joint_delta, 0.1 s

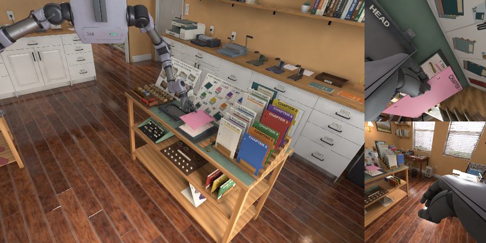R joints 5 65 81 117 -77 -41, 420 -480 307, -19 49 -85, 81 57 15, 14, tips 15 33 125, 22 62 125, 5 61 125, -11 40 66, -27 38 60. L joints -40 34 87 -25 -15 -105, 277 552 84, 91 37 -20, 18 7 98, 0, tips 15 -43 124, 21 -53 125, 5 -53 124, -12 -43 56, -28 -40 50. Torso joints 628. Base. Camera 1421 -39 867, -76 33 -56, 34 94 8

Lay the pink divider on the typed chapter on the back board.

R501500500499499500500t500500499i500500500r500500500l500500500 L506493503521487473501t506466481i498521489m500516490r500500500l500500500
